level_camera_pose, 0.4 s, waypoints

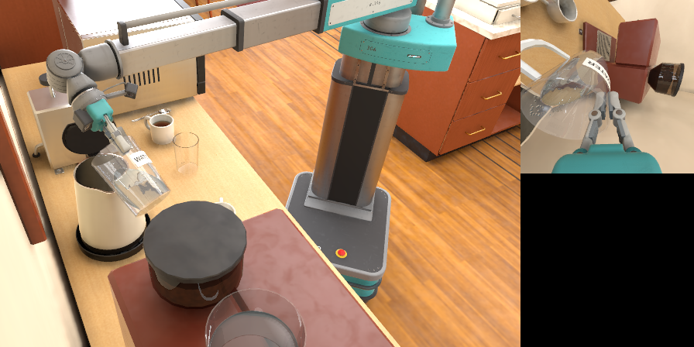R -234 584 720, 65 51 -56, 36 -86 -36, 3. Camera 908, 4 66 75, 100 -6 0
R442646430565551444536414464003

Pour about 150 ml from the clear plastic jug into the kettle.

R440641431569542440529409470000
